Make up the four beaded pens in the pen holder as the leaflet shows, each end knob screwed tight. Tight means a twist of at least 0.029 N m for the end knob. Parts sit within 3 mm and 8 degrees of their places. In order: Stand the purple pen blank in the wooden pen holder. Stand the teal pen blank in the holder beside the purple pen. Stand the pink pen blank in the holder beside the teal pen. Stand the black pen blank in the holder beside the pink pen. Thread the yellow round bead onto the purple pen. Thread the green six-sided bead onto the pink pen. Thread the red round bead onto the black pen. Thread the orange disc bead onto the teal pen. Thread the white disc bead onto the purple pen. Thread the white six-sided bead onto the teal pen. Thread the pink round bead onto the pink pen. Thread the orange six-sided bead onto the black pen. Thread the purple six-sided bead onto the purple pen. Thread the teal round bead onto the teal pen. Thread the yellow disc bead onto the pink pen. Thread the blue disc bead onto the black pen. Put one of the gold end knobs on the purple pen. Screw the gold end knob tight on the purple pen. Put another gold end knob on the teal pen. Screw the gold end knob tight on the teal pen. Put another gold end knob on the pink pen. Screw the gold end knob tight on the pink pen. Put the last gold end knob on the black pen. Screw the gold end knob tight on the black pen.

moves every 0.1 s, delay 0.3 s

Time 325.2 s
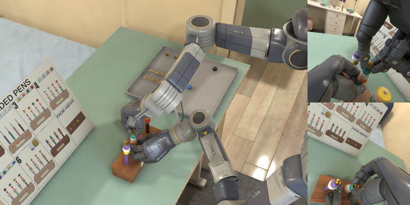C544 R484739463500600499428500569005t515536624i524557625m507555626r490541561l478540555e536687516 L483757464431557544554500584005t515462624i522444625m504441624r488447622l473445609e554746392

R502501502500450500500t501497500i500504500m500504500e511488544
R502500502500444500500
R502501501500444499500
R502500499500445500500t500501500m500504500r500500502l500500501
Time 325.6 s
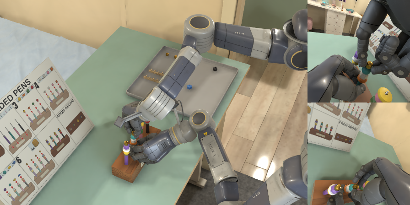C544 R484739463500600500438500579011t515532625i524560625m507557626r490540562l478540555e534682509 L483757463431557544554500584004t515462624i522444625m504441624r488447622l473445609e554747392

R501500499499448500500t500501500m500503500l500500502
R501500500499452500500r500500502e522506534 Le499500501
R501500500499455500500r500500502l500500502
R500500500499458500500r500500502
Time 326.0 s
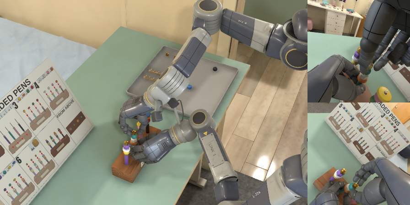C544 R484739464500600501400500508015t515531625i524562625m507561626r490540562l478540556e543680530 L483757463431557544554500584004t515462624i522444625m504441624r488447622l473445609e554747392

R500500499499461501500r500500502
R500500499499462501500l501499501
R500500500499461500500e498518496
R500500499499460500500t500501500m500498500l501499501
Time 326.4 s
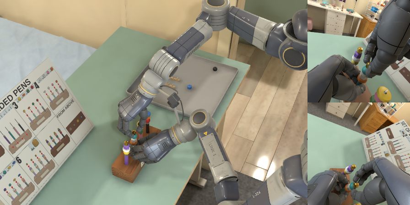C544 R484739464501600501416501445015t515532624i524562625m507562626r490540565l478540558e550684542 L483757464431557544554500584004t515462624i522444625m504441625r488447622l473445609e554747392

R500500499500457500500t500505500i500496500m500494500e486524477
R501501499500451500500
Rt500505500i500496500m500494499
R501501499500511500500t500505500i500495500m500494500
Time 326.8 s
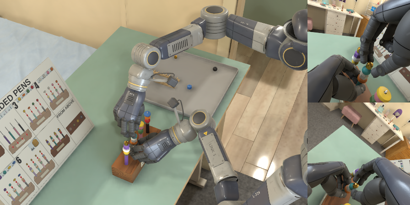C544 R484739464500600500461500408015t515532624i524562625m507561626r490540566l479539559e550692541 L483757464431557544554500584004t515462624i522444625m504440625r488447622l473445609e554747392

R502500500501539500500t500501499i500499500m500499499
R503500501500544501500t500505498i499498499m499498498r500500499l500500499e516488525 Lt501483494i499508497
R502501500500542501500i499499499r500500497l500500498
R501500499500540501500l500500497e504475509
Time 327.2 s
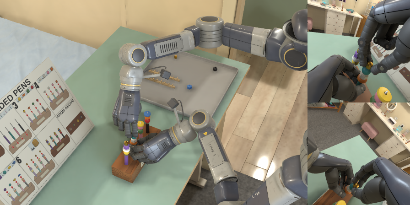C544 R484739463501600500476500403006t515536625i524558626m507556626r490540566l479539559e547698534 L483757463431557544554500584004t515462624i522444624m504441624r488447622l473445609e554747392

R501500498500539501500t501504499r500500497e498471501
R501500498500538500500m500498500r500501498l500501498
R501500499500540500500r500501498
R501500499500543500500e485487481
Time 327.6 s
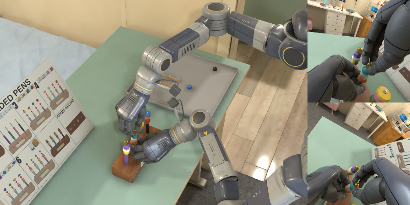C544 R484739464500600501424500435005t515537624i524558625m506556625r490540563l479539557e552691543 L483756464431557544554500584004t515461624i521444625m504440625r488447622l473445609e554747392

R500500499500546500500
R500500499500550500500e476493461
R500500499500554500500
R501500499500556500500e477501449
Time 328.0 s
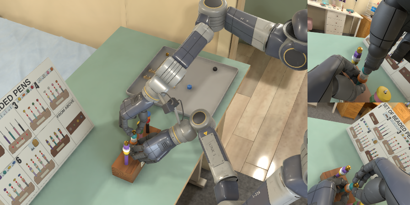C544 R484739464500600500401500483005t515537624i524558625m506556625r490541561l478540556e547683538 L483757464431557544554500584004t515461624i521444625m504440625r488447622l473445609e554747392

R501501499500556500500t500503499m500499499
R501501499501556499500t500501500i500499500m500499500e485507448
R502501499501545499500t500499500i500501500m500501500e491496456 Le499499500
R502500499501505500500t500498500i500503500m500503500
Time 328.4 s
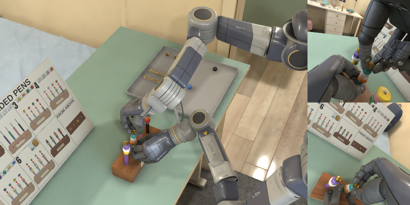C544 R484739464500600499418500558006t515536624i524558625m506555625r490541561l478540556e538682520 L483757464431557544554500584005t515461624i521444625m504440625r488447622l473445609e554747392

R502500501500465500500t500497500i500505500m500504500e506487528
R502501503500447499500t500497500i500504500m500504500
R502501502500444500500i500502500m500503500
R502501500499443500500
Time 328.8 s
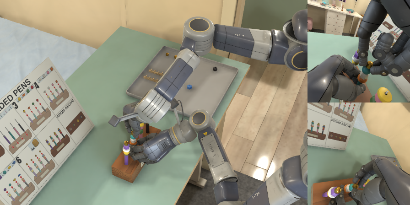C544 R484739463500600500450500587010t515533625i524560625m506557625r490541561l478540556e534682506 L483757463431557544554500584004t516461624i521444625m504441625r488447622l473445609e554747392

R502501499499444500500m500503500r500500502l500500501e525502549
R501500499499448500500m500502500l500499502
R502500499500452500500r500499503l501499503
R502500499499456501500r500500502e517509523 Le499498501
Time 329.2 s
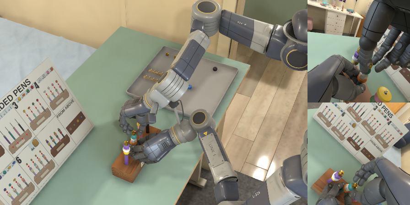C544 R484739464501600501405501532015t515531625i524563625m506560625r490541561l478540556e541680527 L483757463431557544554500584004t515461624i521444625m504440625r488447622l473445609e554747392

R500499499498459501500r500500502l500500502
R500499499499460501500r500500502l500500501
R501500499499461501500
R500500500499461500500
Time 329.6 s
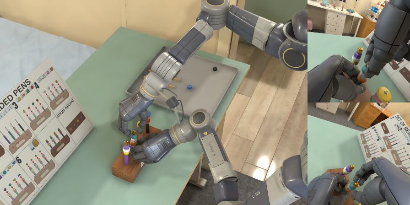C544 R484739464501600501411501455016t515531625i524563625m506562625r490540564l479539558e549682540 L483757463431557544554500584004t515461624i521444625m504440625r488447622l473445609e554747392

R500500500500460500500t500505500i500497500m500497500
R500500499500456501500t500506500i500495500m500495500e484524474
R501501499500453500500t500506500i500495500
R502502499500479500500t500506500i500494500m500495500
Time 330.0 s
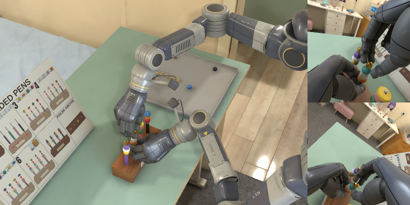C544 R484739464500600500444501417016t515531625i524563625m506562625r490540566l479539559e551691542 L483757464431557544554500584004t515461624i521444625m504440625r488447622l473445609e554747392

R501501499500520501500t500502500i500499500m500495500
R502501501501542500500t501505498i500498499m500498499r500500499
R503500501500544500500t501505498r500500497l500500498
R501500500500542501500i499497499e509484515
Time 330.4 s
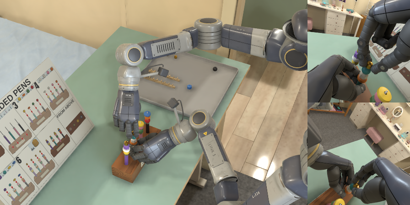C544 R484739463500600500488500401006t514537625i524558626m506557626r490540566l479539559e545698532 L483757463431557544554500584004t515461624i521444625m504440625r488447622l473445609e554747392

R500500498500541501500r500500497l500500497e502472508
R501500498500539500500r500501498
R502500499500539500500e493479494
R501500499500541500500
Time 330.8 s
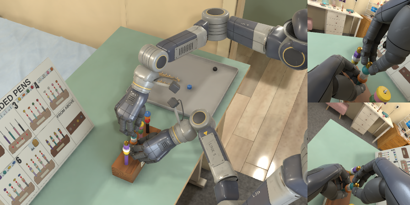C544 R484739464500600501436501423005t515538624i524558626m506557625r490540564l479539558e552695542 L483756464431557544554500584004t515461624i521444625m504440625r488447622l473445609e554747392

R500500499500543500500r499501499l500501499
R500501499500547500500e478492470
R501501499500552501500
R501500499500555501500e475497453
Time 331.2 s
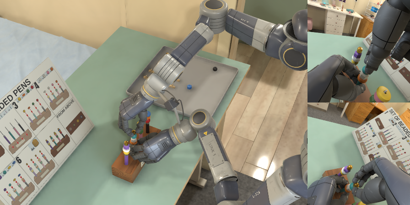C544 R484739464501600500402501480005t515538624i524558626m506557625r490541562l478539556e549686540 L483757464431557544554500584004t515461624i521444625m504440625r488447622l473445609e554747392

R500500499500556500500
R500500499501556499500t501502499i500499499e482505446
R502501499501556499500t500501500i500501500m500499500e486497447
R503501499501545499500t500499500i500502500m500502500e491490458
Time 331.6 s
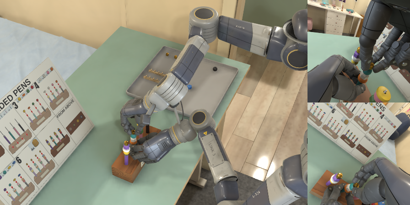C544 R484739464500600499416500554005t514537625i524558626m506557625r490542561l478540555e539684524 L483757464431557544554500584005t515461624i521444625m504440625r488447622l473445609e554747392

R502500499500523500500t500498500i500503500m500504500
Rt501497500i500504500m500505500
Rt501497499
hold
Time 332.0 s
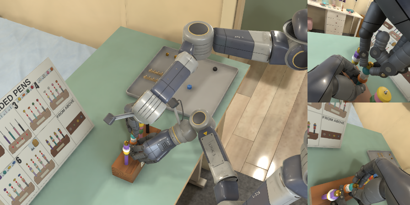C544 R484739463500600500472500596009t514535625i524559625m506558625r490542561l478540555e533684503 L483756463431557544554500584005t515461624i521444625m504440625r488447622l473445609e554747392

hold
R500501499e500494497 Le499500500
R499501498501496500500e500489497
R500500498500477500500e503483515
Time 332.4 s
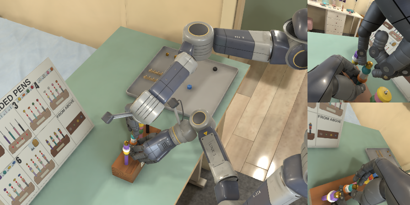C544 R484739463500600500474500597016t514532624i524563625m506562625r490542561l478540555e533684502 L483757463431557544554500584004t515461624i521444625m504440625r488447622l473445609e554746392

R501500500500456500500r500500502l500500502
R502500502500446500500r500499503
R502501501499444500500r500498503
R501500500499445500500r500499503l500500502
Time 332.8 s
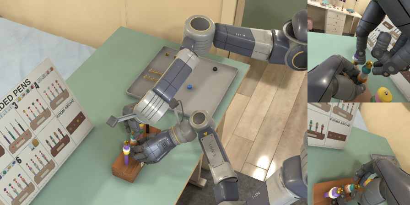C544 R483739462500600500452500588016t515531624i524563625m506562625r490542561l478540555e533679504 L483757463431557544554500584004t516461624i521444625m504440625r488447622l473445609e554747392

R501500500499446501500e523500547
R501500500499450501500i500499500l501500501
R501500500500454500500
R501500500499458500500l501499501e516509523
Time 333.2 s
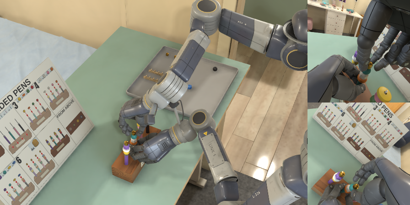C544 R484740463501600500406501533016t515531624i524563625m506562625r490540564l478540557e540678525 L483757463431557544554500584004t515461624i521444625m504440625r488447622l473445609e554747392

R500500500499461500500
R500500500499462501500
R500500499499463500500
R500500500499463500500
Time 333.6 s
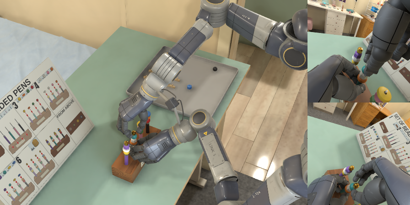C544 R484739463501600501410501457016t515531624i524562625m506562625r490540566l479540559e549680540 L483757463431557544554500584004t515461624i521444625m504440625r488447622l473445609e554747392

R500501499499461500500
R500501499500458501500t500504500i500495500m500495500e488530479
R501501499500454501500e481527467
R502501499500466500500i500494500
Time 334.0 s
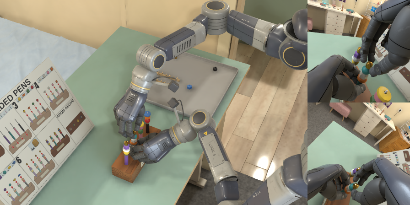C544 R484739463500600500446500416016t515531624i524562625m506562625r490540566l479539559e551689542 L483757464431557544554500584004t515461624i521444625m504440625r488447622l473445609e554747392

R501501499501504500500t500503500i500494500m500495500
R501501500501536500500t500499500m500495500
R503500501500545500500i499499499m500495500e517492526
R502500501500543501500t501502500i499497499m500500499
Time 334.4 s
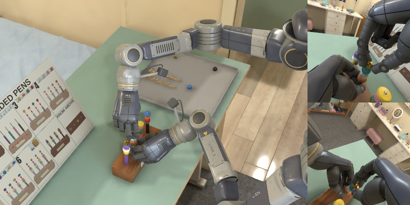C544 R483739463500600499493499400008t515534624i524557626m506557625r490540566l479539559e545699532 L483757463431557544554500584004t515461624i521444625m504440625r488447622l473445609e554747392

R500500499500541501500t501506499i499497499m500500499r500500498l500500499e506476513
R501500498500539500500r500500497l500500497
R501501498500539500500m500499499e494476496
R501501498500541500500i499496499m500498499r500500497
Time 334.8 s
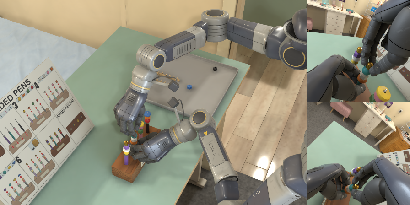C544 R484739464500600500435500424006t514533625i524555626m506554625r490540566l479539559e551696541 L484757464431557544554500584004t515461624i521444625m504440625r488447622l473445609e554747392

R501500499500543500500r500501498l501501498
R501500499500547500500e479492472
R501501499500551500500
R500501499500554500500e475497453
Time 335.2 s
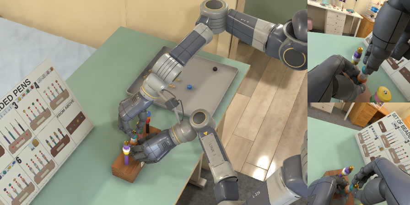C544 R484739463500600500403500474005t514535624i524555626m506555625r490540562l478539556e549686540 L483757464431557544554500584004t515461624i521444625m504440625r488447622l473445609e554747392

R500501498500556500500
R501500499501557500500t502503499i500498499m500499500e481505446
R502501499501556499500t501501500i500499500e485501445
R503501499500545499500t500499500i500501500m500501500e491487456 Le500500500
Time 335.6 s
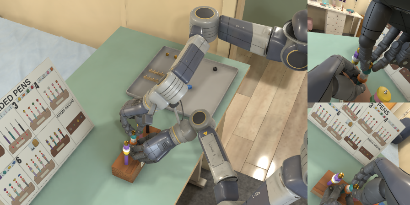C544 R483739463499600499413500548005t514534624i524554626m506555625r490541561l479540555e540685525 L483756464431557544554500584004t515461624i521443625m504440625r488447622l473445609e554747392

R502500499500505499500t500498500i500503500m500502499e499480493
R501500501500465499500t501497500i500505500m500504500e506482528
R502501502500448500500t501496500i500506500m500505500
R503501502500445500500t501496500i499507500m500505501r500500502l500500502
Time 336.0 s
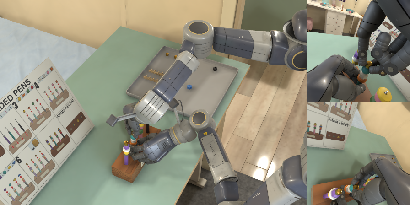C544 R483739462499600500463500593007t513533625i524555626m506556626r490541561l479540555e533684505 L483757463431557544554500584004t515461624i521443625m504440625r488447622l473445609e554747392

R502501500500444500500t501499500m500503500l500499503
R501500499499445500500t501502500i500502500m500502500e524502548
R501500499499449500500r500500502l500499503
R501500500499453500500r500500502
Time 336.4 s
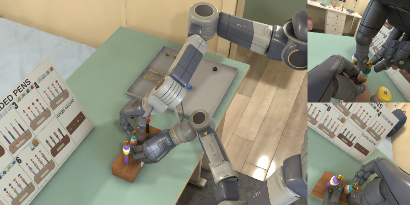C544 R484739463500600501409500542018t514529625i524561626m506561626r490541562l479540556e538679521 L483757463431557544554500584004t515461624i521443625m504440625r488447622l473445609e554747392

R501500499499456500500r500500502e517509523 Le500499501
R500499500499460501500 Lm500508497
R500499499499462501500
R500500499499463500500
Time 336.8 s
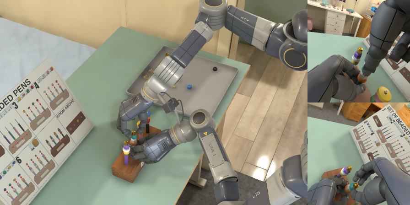C544 R484740463501600501405501469016t515531625i524563626m506562625r490541565l478539559e548681538 L483757463431557544554500584004t515461624i521443625m504440625r488447622l473445609e554747392

R500500500499462500500
R500500499499461500500t500503500i500496500m500498500
R500501499500457501500t500506500i500493500m500495500e486526476
R501501499500452501500m500495500
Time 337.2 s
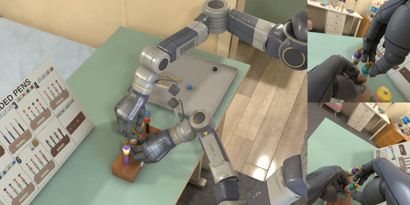C544 R484739463500600501431501427016t515531625i524563626m506562625r490541566l478539560e551688542 L483757464431557544554500584004t515461624i521443625m504440625r488447622l473445609e554747392

R502501499500475500500t500506500i500492499m500495500
R501501499500515500500t500501500i499498499m500495500
R502501501501540500500m500495500
R502500502500545501500t501506498i499496499m500498499l501500499
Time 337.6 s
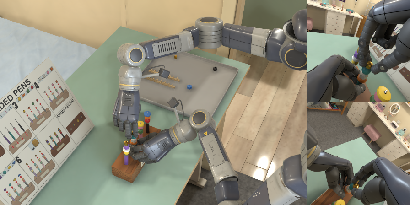C544 R483739463500600499494499400007t515535625i524557626m506558625r490541566l478539560e546698533 L483757464431557544554500584004t515461624i521443625m504440625r488447622l473445609e554747392

R501500500500543501500t502508498i499495499r500500498l501500498e510482517
R501500498500540500500i499494499r500500497l501500497e502471508
R501500498500539500500
R501501499500539500500r500500497l500500498e493478494
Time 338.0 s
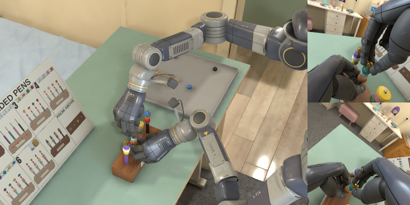C544 R484739463500600500450500413006t514535625i524557626m506555626r490541566l478539560e550697540 L484756464431557544554500584004t515461624i521443625m504440625r488447622l473445609e554747392

R501501499500541500500m500498498l500501498
R501500499500545500500
R500500499500549500500e478492468
R500501498500552500500
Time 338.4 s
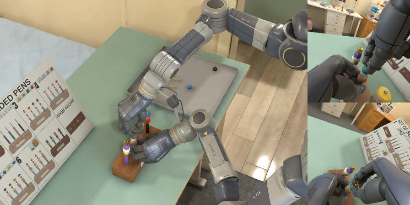C544 R484739463500600500407500463004t513537625i524555626m506556626r490541562l479539556e550687541 L483757464431557544554500584004t515461624i521443625m504440625r488447622l473445609e554747392

R501501499500555500500t505506498r500501499e475499451
R501500499501556500500
R501500499501556500500t503504499i499498499m500499500e482503446
R502501499500556499500t500501500i500499500m500500501r500499501e486498447
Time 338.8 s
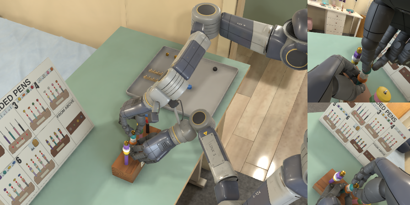C544 R484739463500600499406500535004t512537625i524555626m506556625r490541561l479540555e542684529 L483757464431557544554500584004t515461624i521443625m504440625r488447622l473445609e554747392

R502500499500535499500t500499500i500502500m500502500e493485464
R502500500501491500500t500498500i500504500m500502499e501479503
R501501501500458500500t501497500i500505500m500504499
R502501502500446499500t501496500i500508500m500506500r500500501l500500501
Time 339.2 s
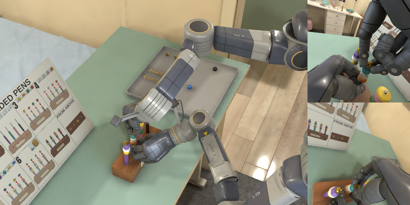C544 R483739463500600500460500592006t512535625i524554626m506557626r490541561l479540555e534684507 L483756464431557544554500584004t515461624i521443625m504440625r488447622l473445609e554747392

R502501502500444499500t502497500i500506500m500503501r500500502l500500502
R502500500499443500500t502498499i500503499l500499503e523500553
R502500499499446500500t502500499r500500502
R502500499499451501500r500500502l500499502e523504538
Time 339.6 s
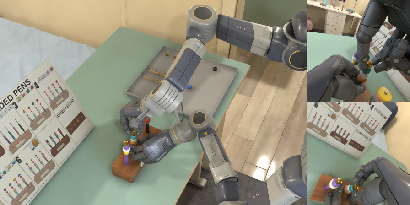C544 R483739463500600501422500563014t512532625i524560626m506561625r490540562l479540555e537678517 L483757463431557544554500584004t515461624i521443625m504440625r488447622l473445609e554747392

R502501499499455500500t501501500r500500502 Lt500484493
R501500499499458500500r500500502
R500499499499461501500l501500501e510514515
R500499500499463501500
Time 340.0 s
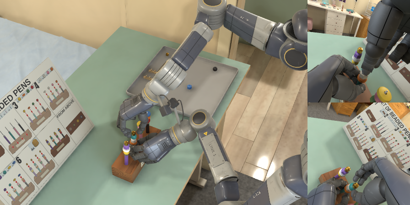C544 R484740463500600501402501481017t514531624i524563625m506562625r490540564l478539559e546679536 L483757463431557544554500584004t515461624i521443625m504440625r488447622l473445609e554747392

R500499499499475501500
R500500499499490501500
hold
hold
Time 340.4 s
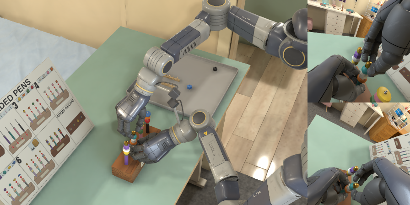C544 R484739463500600500427500432016t515531624i524563625m506562625r490540566l479539560e551684542 L483757464431557544554500584004t515461624i521444625m503440625r488447622l473445609e554747392

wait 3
R502500500
hold
hold
Lt500485494m501509496
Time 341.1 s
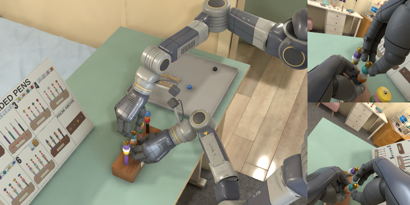C544 R484739463499600500429499429016t515531624i524563625m506562625r490540566l479539560e551687542 L483757464431557544554500584004t515461624i521444625m503440625r488447622l473445609e554747392

hold
R502501498t500504500i500496500m500495500
R502502498500500499500
R502502498500506499500t500504500i500496500m500495500
R502501499500520500500t500504500i499495500m500494500
R502501499501532500500t500500501m500499500
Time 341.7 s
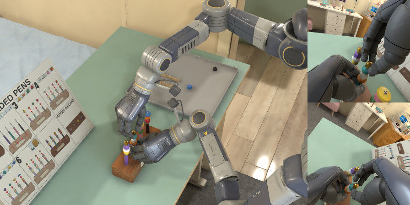C544 R484739463500600500429500429013t515533624i524561625m506560626r490540566l479539560e551686543 L483757464431557544554500584004t515461624i521444625m504440625r488447622l473445609e554747392

R502501498500538500500t500499500i500495500
R501501498500541500500t501504498i500500499m500497498
R501501499500544500500t501506498i500500499m500495498r500500498l500500498
R501501499500546500500i499500499r500500497e479493466
